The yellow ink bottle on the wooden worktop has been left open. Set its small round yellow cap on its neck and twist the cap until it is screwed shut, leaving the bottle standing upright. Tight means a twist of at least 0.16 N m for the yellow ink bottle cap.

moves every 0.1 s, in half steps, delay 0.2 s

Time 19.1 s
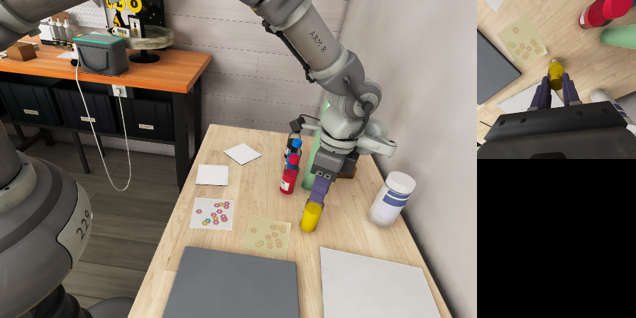C536 R552599360500600501559499581025e485492345

R498540500500626502500
R498540500500624502500
R498540500500616502500
R498540500500602502500
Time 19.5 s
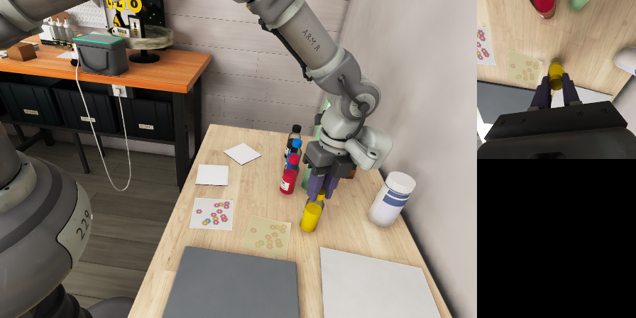C536 R552599360501600501598499519025e484492352

R498540500500584502500
R498540500500568502500
R500540500500552502500
R500540500500542502500
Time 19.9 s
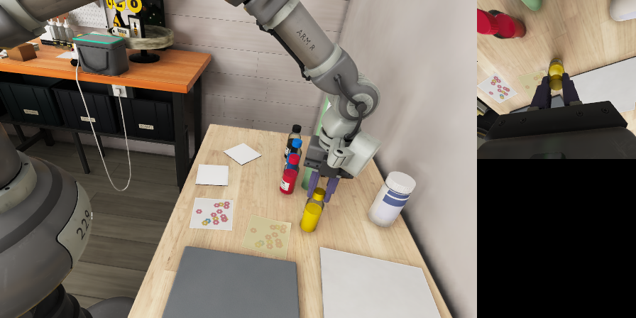C536 R552599360501600500592499461025e482494357

R500540500500536502500
R500540500500534500500
R500540500500534500500
R498540500500534502500
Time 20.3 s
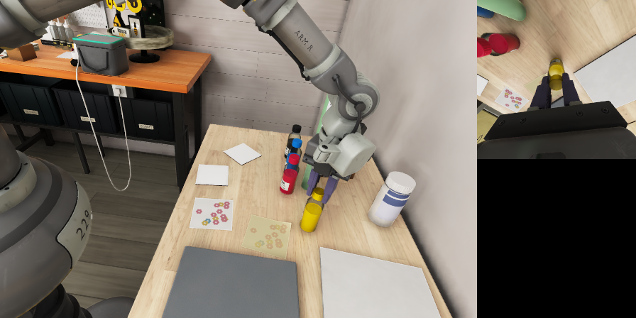C536 R552599360501600500579500439025e482495360

R498542500500534502500
R498542502500532502500
R504504500500492500500
hold
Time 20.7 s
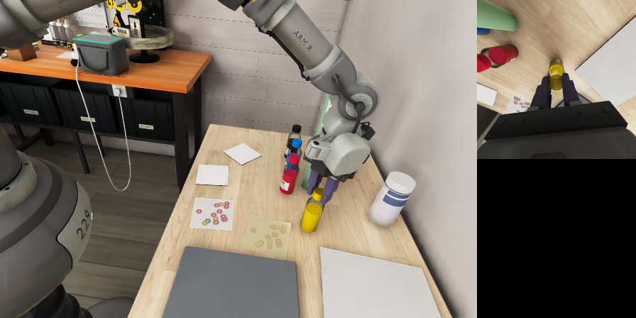C536 R552599360501600500566500425025e482495361

hold
hold
hold
R500504500500498500523
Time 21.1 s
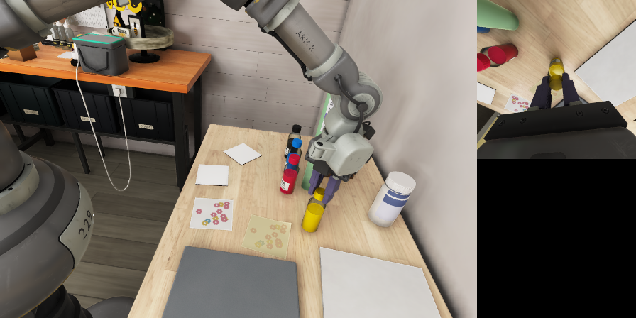C536 R553599360501600500570500429025e482495361

hold
hold
hold
hold
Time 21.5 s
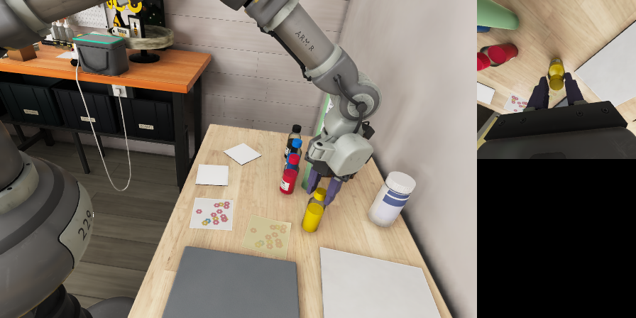C536 R553600360501600500571500429044e482495361

hold
R498494500
R498484500
R500470500500500496500
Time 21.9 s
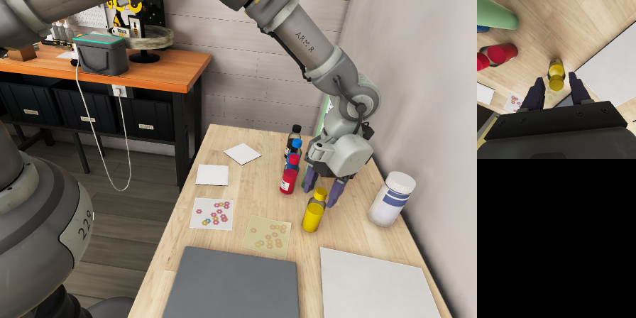C536 R553600360501600500571500429048e482495361

R502454502503500488500
R502442502506500478500
R498436500507500468500
R492436497507500462500
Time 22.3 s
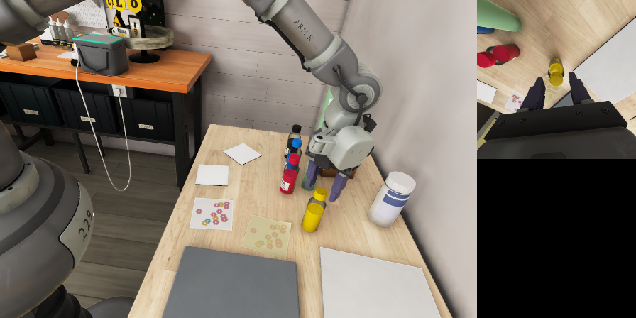C536 R553595360505600501571498429048e480491361

R482440497509500461500
R472446496509500459500
R464452493509500459500
R465460491507500462500
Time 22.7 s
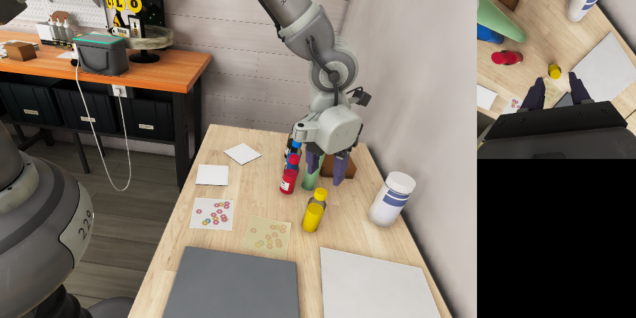C536 R552584360527596506569486429048e471476359

R471470492506500472500
R480482494503500482500
R490490497
R496496500
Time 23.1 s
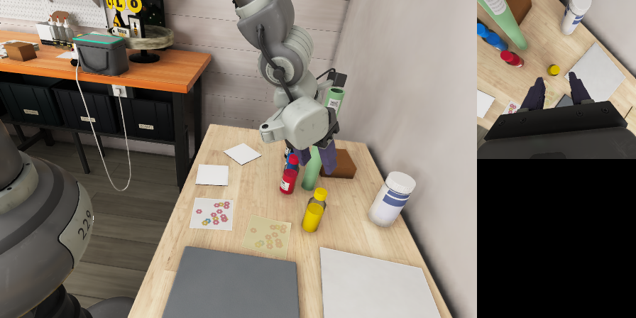C536 R546577359546588510564474428048e463463349

hold
hold
hold
hold
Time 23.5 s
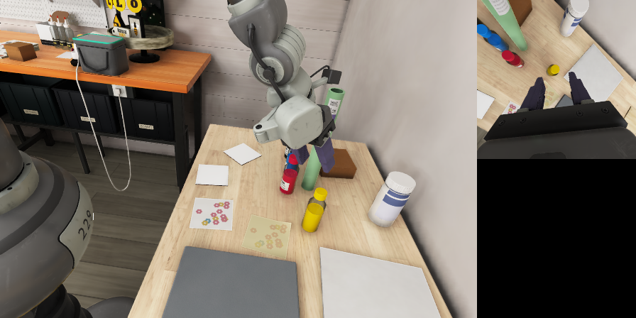C536 R545576359548587510564473428048e462461346

hold
hold
hold
hold
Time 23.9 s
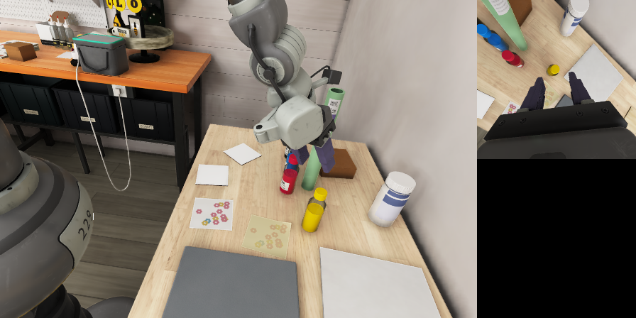C536 R545576359548587511564473428048e462461346

hold
hold
hold
hold
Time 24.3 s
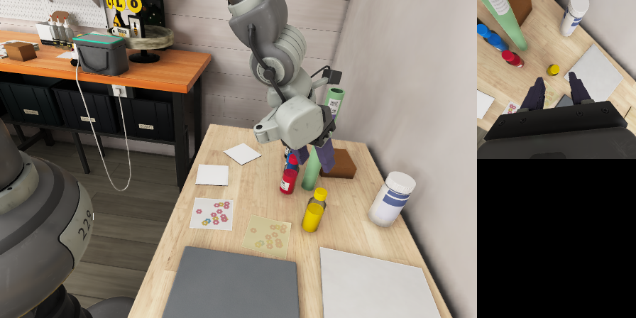C536 R545576359548587511564473428048e462461346

done
